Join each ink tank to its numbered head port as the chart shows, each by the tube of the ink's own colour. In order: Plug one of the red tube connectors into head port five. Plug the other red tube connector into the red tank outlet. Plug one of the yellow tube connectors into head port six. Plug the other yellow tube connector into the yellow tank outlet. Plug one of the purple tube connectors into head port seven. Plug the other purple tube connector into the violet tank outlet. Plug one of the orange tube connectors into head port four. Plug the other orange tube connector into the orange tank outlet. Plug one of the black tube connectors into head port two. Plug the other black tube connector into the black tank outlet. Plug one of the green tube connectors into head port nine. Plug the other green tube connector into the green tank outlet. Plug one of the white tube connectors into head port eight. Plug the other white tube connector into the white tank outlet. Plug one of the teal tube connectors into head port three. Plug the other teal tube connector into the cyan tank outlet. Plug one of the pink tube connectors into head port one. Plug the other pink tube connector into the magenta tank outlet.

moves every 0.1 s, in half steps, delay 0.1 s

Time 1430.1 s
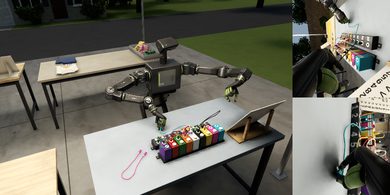C529 R519729538490581442598500482000t515536624i516559626m507544566r491541558l479540553e427671579 L641675540494571430600500491013t515473624i516434626m507456574r490460566l479461559e658663637

Rm500500497r499501498
hold
R496500501
R496498501m500501499r500502499l500501500
hold
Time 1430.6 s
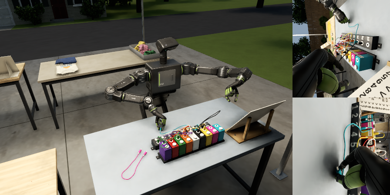C529 R518728538489581442598500482000t515536624i516559626m507544563r490542556l479540551e427671579 L641675540494571430600500491013t515473624i516434626m507456574r490460566l479461559e658663637

Rt501513496i502485495
Rt501509498i502490497l500501500
Rt501507498i502491498
Rm500500501r500499501
Rt501509497i501491497l501499501
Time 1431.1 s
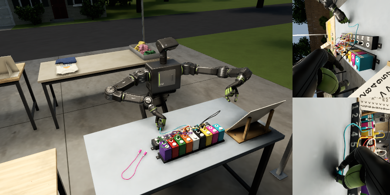C529 R518728538489581442598500482001t515536624i516559626m507545563r490543556l478542551e427671579 L641675540494571430600500491013t515473624i516434626m507456574r490460566l479461559e658663637

R498498501t501512496i501488496
R498486501500496500500t501510497i501490497r500501500
R496472500500490500500t501508498i502492498
R492478501500478500500
